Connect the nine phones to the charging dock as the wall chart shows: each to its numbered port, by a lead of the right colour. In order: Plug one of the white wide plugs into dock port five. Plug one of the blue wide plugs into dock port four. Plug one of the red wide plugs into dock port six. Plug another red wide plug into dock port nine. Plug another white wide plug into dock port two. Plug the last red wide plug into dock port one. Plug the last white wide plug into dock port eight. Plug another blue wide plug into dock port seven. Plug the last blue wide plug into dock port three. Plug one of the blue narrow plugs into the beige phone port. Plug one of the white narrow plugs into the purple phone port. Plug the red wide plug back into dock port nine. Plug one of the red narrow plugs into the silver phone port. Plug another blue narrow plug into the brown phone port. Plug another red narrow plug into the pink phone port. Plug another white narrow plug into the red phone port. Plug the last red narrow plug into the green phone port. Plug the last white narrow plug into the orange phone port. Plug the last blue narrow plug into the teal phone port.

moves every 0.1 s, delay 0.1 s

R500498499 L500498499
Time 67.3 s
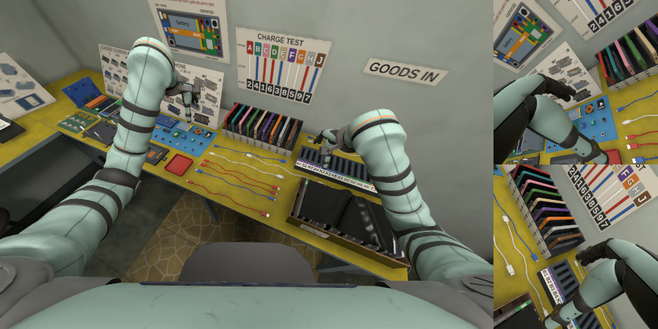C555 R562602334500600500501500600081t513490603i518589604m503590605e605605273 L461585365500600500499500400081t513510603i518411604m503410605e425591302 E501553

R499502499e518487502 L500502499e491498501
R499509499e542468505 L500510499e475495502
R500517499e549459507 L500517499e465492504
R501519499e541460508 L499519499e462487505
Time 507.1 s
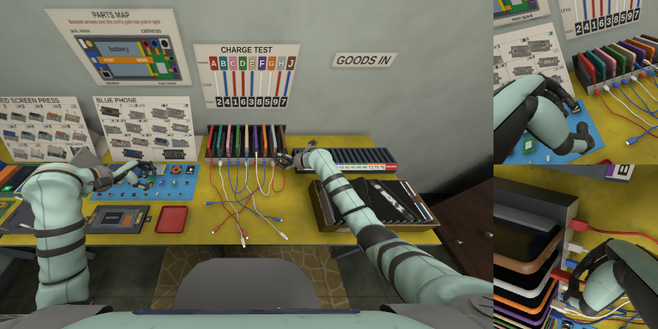C552 R534640372418505557500600492000t514532589i516547590m506537556e587613277 L433609323557582503504501400014t514479591i514442591m506463562e409619241 E500549

R503498497t501490501i499509501m500500502
R513496490t501490501m499500503
R518493483500499499500t501496501
R513487480501495495500t500499500
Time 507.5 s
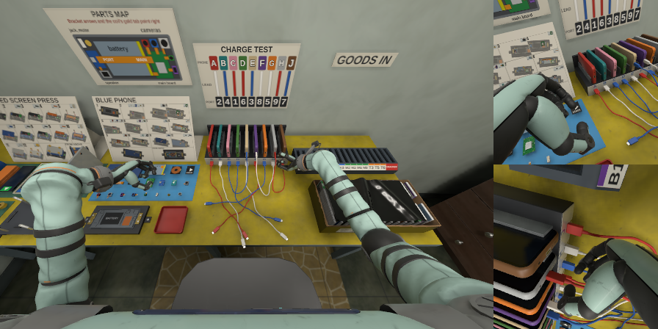C552 R538639369418505557500600492012t514522590i515556591m505536561e590613274 L433609323557582503504500400014t514479591i514442591m506463562e409619240 E500549

R503483481501490491500t500502500m500500501
R492482486501488489500
R485484489502487488500i500499500
R481487490503486488500
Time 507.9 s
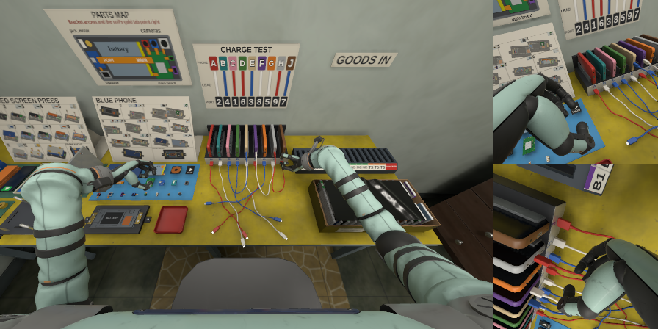C552 R536633361412518543518598496011t515523591i515556591m505536562e597610274 L433609323557582503504500400014t514479591i514442591m506463562e409619241 E500549

R480489489503486488500
R480492488504486488500
R480494488505486489500
R479495488505486489500
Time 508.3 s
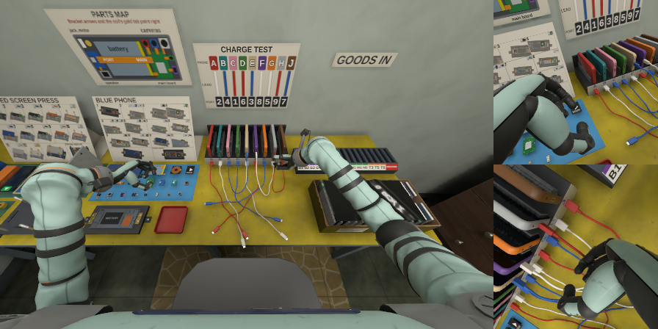C552 R529630356409530528533594506010t515523591i515556591m505536562e597607278 L433609323557582503504500400014t514479591i514442591m506463562e409619241 E500549

R479495488505487489500
R479496488506487489500e490498510
R479497488507487490500
R478497488507486490500
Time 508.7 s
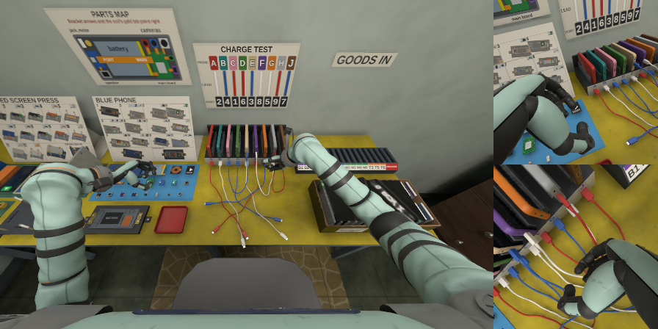C552 R519629351411544513546586522010t515523591i515556591m505536562e594605283 L433609323557582503504500400014t514479591i514442591m506463562e409619241 E500549

R479498488507486490500
R479497487508487491500
R479498487509487491500
R479498487509487492500
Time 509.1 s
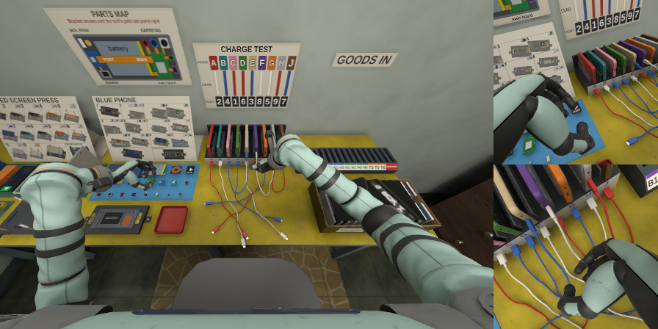C552 R509629345418558500552573544010t515523591i515556591m505536562e588604288 L433609323557582503504500400014t514479591i514442591m506463562e409619241 E500549

R478498487509487492500
R479498487510487492500
R479499487510486493500
R479502487510486494500
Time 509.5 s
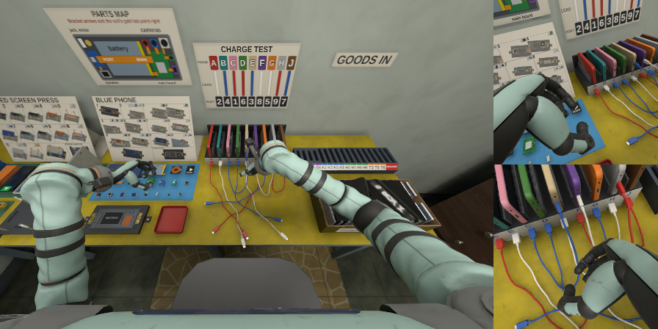C552 R499630339427568493549559564010t515523591i515556591m505536562e583604290 L433609323557582503504500400014t514479591i514442591m506463562e409619241 E500549

R479503487511487494500
R480505488511487495500
R481508488511487496500
R483511489512487496500
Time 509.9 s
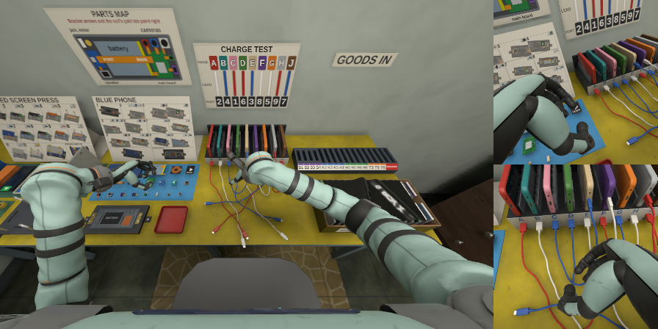C552 R491632335433574491540545580010t515523591i515556591m505536562e579605290 L433609323557582503504500400014t514479591i514442591m506463562e409619241 E500549

R484513489512487496500
R486515490512487497500
R488517492512487498500
R489518492512487498500
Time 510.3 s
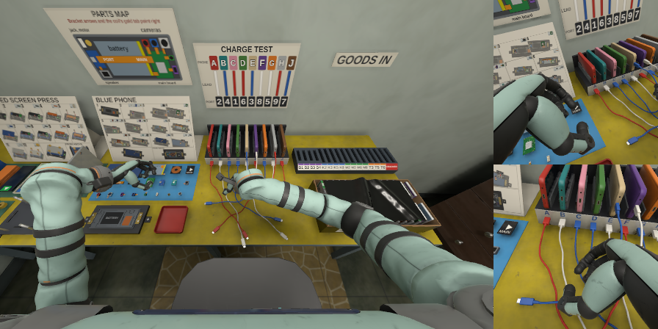C552 R484640330440580493522525594010t515523591i515556591m505536562e576607289 L433609323557582503504500400014t514479591i514442591m506463562e409619241 E500549

R489519493513487499500
R488519494513487500500
R488518495512487500500
R488517496510489500500
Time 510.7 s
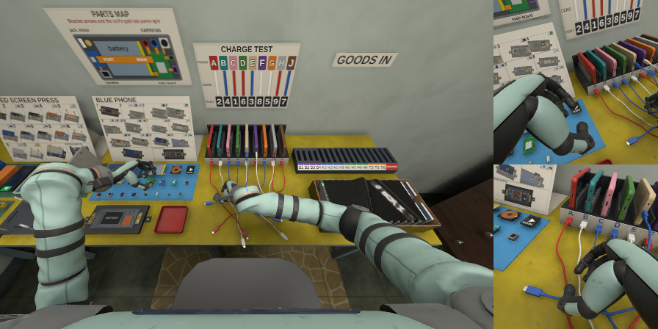C552 R478649328443582496503506600010t515523591i515556591m505536562e575608287 L433609323557582503504500400014t514479591i514442591m506463562e409619241 E500549

R491514497507492500500
R496507498504496500500
Re500498503
R501498499500500501500
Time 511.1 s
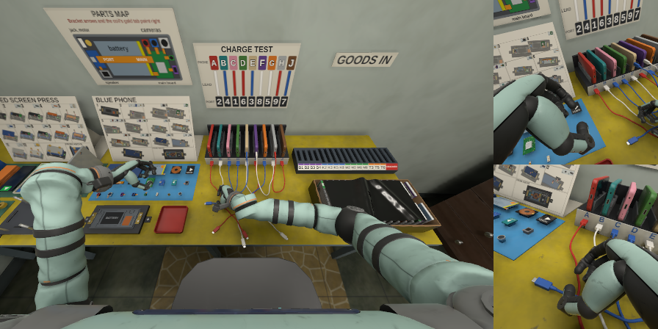C552 R475654327443582498495499600010t515523591i515556591m505536562e573609287 L433609323557582503504500400014t514479591i514442591m506463562e409619241 E500549

hold
hold
hold
R492505499
R482511498499501500500
